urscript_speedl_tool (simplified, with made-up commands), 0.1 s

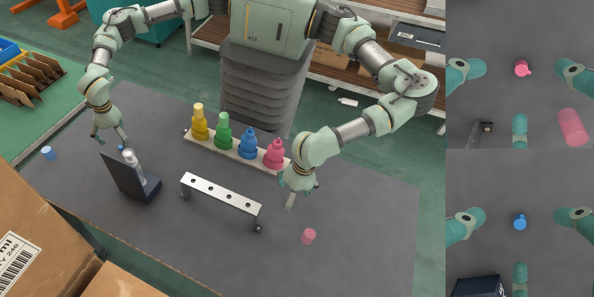R -378 799 674, 0 100 0, 92 0 39, 77, tips 0 -47 146, 40 23 147, -40 23 146. L 232 801 448, 0 100 0, 99 0 11, 77, tips 0 47 147, 40 -23 147, -40 -23 147. Base. Camera 861, 1 79 62, 100 -1 0

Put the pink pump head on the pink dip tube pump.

right: speedl(in_tool([0.000, 0.000, 0.000, 0.00, 0.00, 0.00]), a=5)
right: rq_move(117)
right: set_thumb([0.000, 0.000, 0.000])
right: set_index([0.000, 0.000, 0.000])
right: set_middle([0.000, 0.000, 0.000])
left: speedl(in_tool([0.000, 0.005, 0.031, 0.00, 0.00, 0.00]), a=5)
left: rq_move(120)
left: set_thumb([0.000, -0.015, -0.001])
left: set_index([-0.022, 0.011, -0.005])
left: set_middle([0.022, 0.009, -0.005])
set_base([0.000, 0.000, 0.00])
